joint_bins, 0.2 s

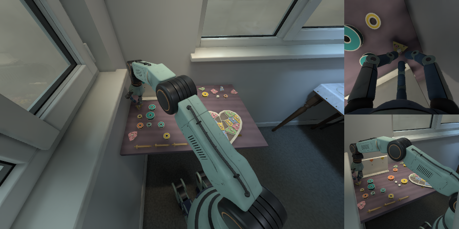R joints -15 50 47 7 65 -3, 650 211 66, 9 18 -98, 96 25 13, 18, tips 0 -17 147, 14 8 147, -15 8 147. Torso joints 150. Base. Camera 52 184 632, 57 -21 -79, -35 -94 0

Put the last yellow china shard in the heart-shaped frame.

128 132 132 128 120 127 32 128 128 128 128 128 128 128 128 128 128 128 128 128
